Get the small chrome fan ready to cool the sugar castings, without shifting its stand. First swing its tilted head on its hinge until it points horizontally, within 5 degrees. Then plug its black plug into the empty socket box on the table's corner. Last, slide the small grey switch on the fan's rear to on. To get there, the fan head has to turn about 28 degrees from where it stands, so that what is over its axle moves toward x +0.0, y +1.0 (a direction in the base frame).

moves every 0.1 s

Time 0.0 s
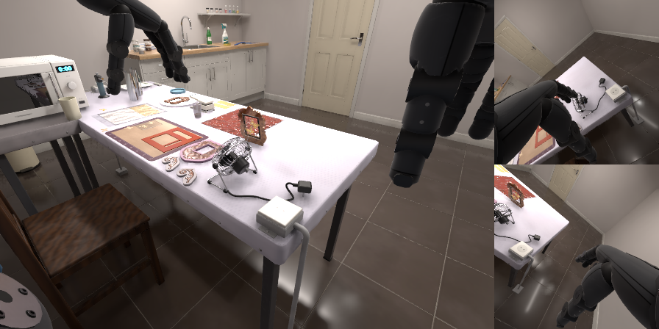C531 R539521295500600500566500575096t517487622i529606624m506607625r482607621e580486224 L464521353500600500434500425096t517513622i529394623m506393625r482393621e392523315

R500499498 L500498498
hold
Lr501511502
Lr504542495
Lr505564468
Lr504554450
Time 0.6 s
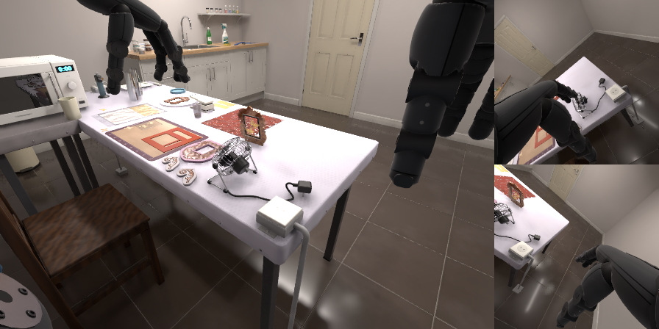C531 R539521295500600500566500575096t517487622i529606624m506607625r482607621e580486224 L464521353500600500434500425096t517513622i529394623m506393625r486434616e392523315

Lr501527455
hold
Lr500501492
L500499499r500499494
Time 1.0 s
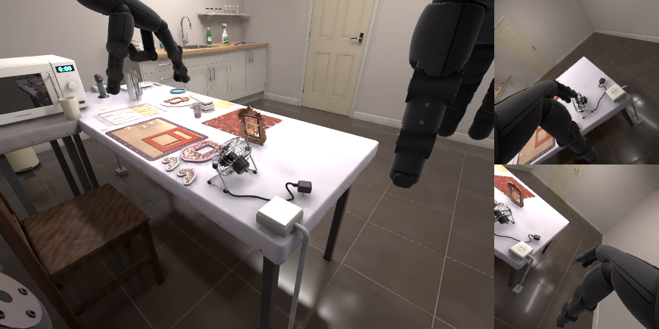C531 R539521295500600500566500575096t517487622i529606624m506607625r482607621e580486224 L464521353500600500434500425096t517513622i529394623m506393625r487461571e392523315

L503505504501495498500t500495501i500504501m500505500r500499496
L508514511503488496500
L513524519505480493500t500494502i500504501m500505500
L517531526506473490500t500494501i500505500m500505500
